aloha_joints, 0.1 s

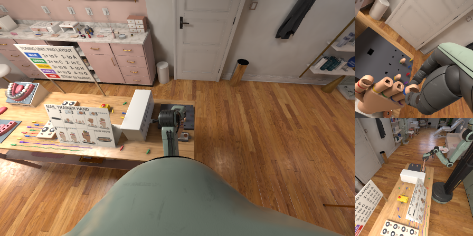R joints 1 4 133 -18 -98 5, 532 -59 1068, 2 -17 -99, 95 -29 7, 1, tips 18 43 148, 21 72 150, 8 54 76, -14 51 68. Torso joints 753. Base. Head -6 55. Camera 99 -7 1722, 57 -6 -82, -10 -99 0
[0.011, 0.069, 2.324, -0.312, -1.715, 0.087, 0.01, 0.018, 0.043, 0.148, 0.021, 0.072, 0.150, 0.008, 0.054, 0.076, -0.014, 0.051, 0.068, 0.753, 0.000, 0.000, 0.000, -0.104, 0.960]

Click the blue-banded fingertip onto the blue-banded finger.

[0.015, 0.069, 2.316, -0.303, -1.720, 0.077, 0.00, 0.024, 0.075, 0.134, 0.028, 0.038, 0.134, 0.008, 0.054, 0.076, -0.014, 0.052, 0.068, 0.752, 0.000, 0.000, 0.000, -0.106, 0.959]
